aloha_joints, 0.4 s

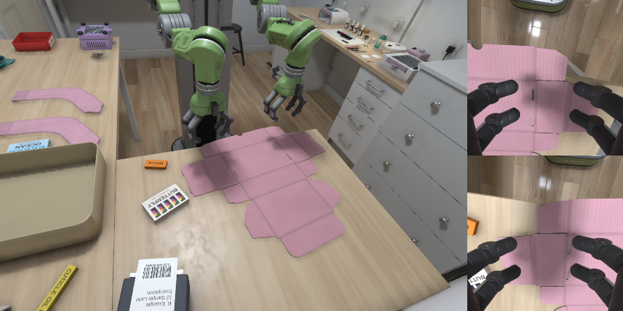R joints -3 -7 61 54 53 -138 -40, 522 -173 99, 0 0 -100, -10 100 0, 59, tips 18 -38 139, 18 37 139, -18 37 139, -18 -37 139. L joints -13 -16 75 46 48 -132 -22, 493 103 99, -1 0 -100, -10 99 0, 60, tips 18 38 139, 18 -38 139, -18 -38 139, -18 38 139. Torso joints 742. Base. Camera 1041 -337 566, -63 31 -71, 37 93 8
[-0.230, -0.276, 1.304, 0.798, 0.844, -2.307, -0.391, 0.47, 0.018, 0.038, 0.139, 0.018, -0.038, 0.139, -0.018, -0.038, 0.139, -0.018, 0.038, 0.139, -0.054, -0.121, 1.069, 0.938, 0.918, -2.413, -0.695, 0.47, 0.018, -0.038, 0.139, 0.018, 0.037, 0.139, -0.018, 0.037, 0.139, -0.018, -0.037, 0.139, 0.742, 0.000, 0.000, 0.000]

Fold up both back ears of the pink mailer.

[-0.234, -0.295, 1.318, 0.808, 0.846, -2.313, -0.384, 0.47, 0.018, 0.038, 0.139, 0.018, -0.038, 0.139, -0.018, -0.038, 0.139, -0.018, 0.038, 0.139, -0.053, -0.141, 1.083, 0.952, 0.924, -2.420, -0.691, 0.47, 0.018, -0.038, 0.139, 0.018, 0.038, 0.138, -0.018, 0.038, 0.138, -0.018, -0.038, 0.138, 0.742, 0.068, 0.021, -0.019]
